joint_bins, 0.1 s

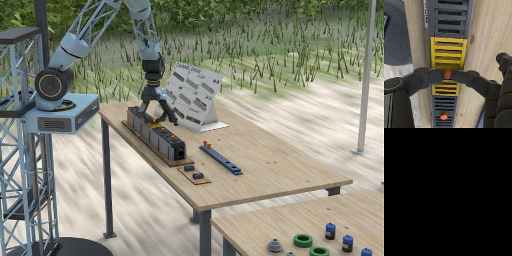R joints -4 31 42 133 -44 29 51, 407 306 89, 0 1 -100, 85 53 0, 10, tips 0 -18 156, 30 95 176, 0 15 159, -30 95 176. Torso joints 501. Base. Camera 990 -2410 925, -14 94 -30, 99 15 0

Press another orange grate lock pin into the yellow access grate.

127 128 127 128 126 127 131 15 128 127 128 128 128 128 128 129 128 128 128 128 129 128 128 128
